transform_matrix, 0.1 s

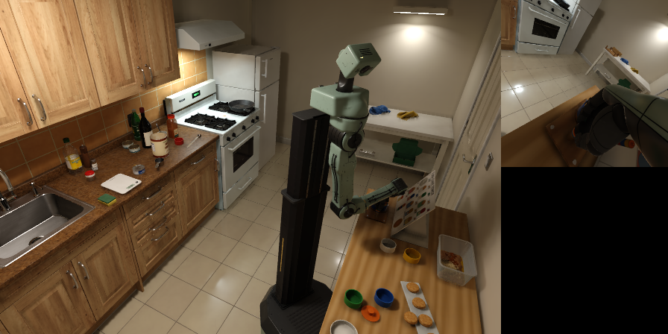R 43 451 950, 0 -1 -100, -80 60 -1, 21, tips 18 36 148, 31 75 150, 8 77 150, -13 49 71. Base. Camera 883 -957 2085, -73 44 -52, 51 86 1
matrix: -0.604 -0.797 0.003 0.043 -0.797 0.604 -0.011 0.451 0.007 -0.008 -1.000 0.950; gripper: 0.021; thumb: 0.018 0.036 0.148; index: 0.031 0.075 0.150; middle: 0.008 0.077 0.150; ring: -0.013 0.049 0.071
base: 0.000 0.000 0.000

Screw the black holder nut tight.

matrix: -0.821 -0.571 -0.002 0.042 -0.571 0.821 0.001 0.450 0.001 0.002 -1.000 0.950; gripper: 0.006; thumb: 0.021 0.053 0.144; index: 0.030 0.067 0.148; middle: 0.008 0.069 0.147; ring: -0.013 0.050 0.068
